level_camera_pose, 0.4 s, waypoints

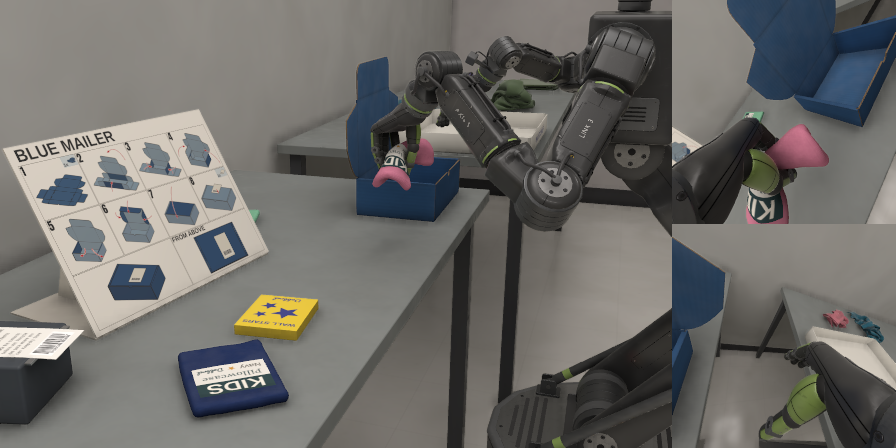R 313 328 1917, -15 98 -10, -63 -2 78, 96, tips 15 -12 123, 21 105 124, 4 106 125, -12 107 122, -28 104 102. L 116 320 1380, -2 100 -1, 65 0 -76, 2, tips 15 -30 125, 21 -47 125, 4 -46 125, -13 -48 122, -28 -49 110. Base. Camera 466, 0 30 95, 100 1 0
R578582729485598490437498578096t500500500i500500500m500500500r500500500l500500500 L529580595498600499565500424002t500500500i500500500m500500500r500500500l500500500 B500500500

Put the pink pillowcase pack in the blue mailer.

Rt500501501 L550581623498600499520499402000t500498500i500502499m500500499l501500500
